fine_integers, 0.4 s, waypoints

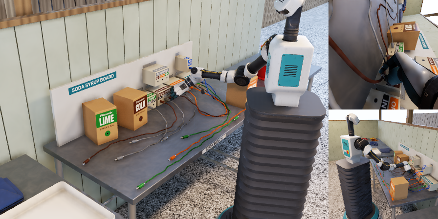R 585 -466 57, 61 -31 -73, 46 89 1, 0, tips -3 41 120, 18 50 124, 7 45 62, -10 44 55, -22 42 51. Base. Camera 319 1708 1053, 13 -89 -44, -99 -15 1
58526,-46553,5701,5667,23277,-2168,0,-333,4076,12027,1809,4960,12379,684,4544,6219,-1030,4355,5536,-2181,4160,5087,0,0,0

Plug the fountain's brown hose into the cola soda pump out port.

57191,-46087,5776,5678,23274,-2179,0,1563,5175,12020,1870,4136,12101,686,4484,6174,-1044,4374,5498,-2129,4149,5119,-1,-6,-4
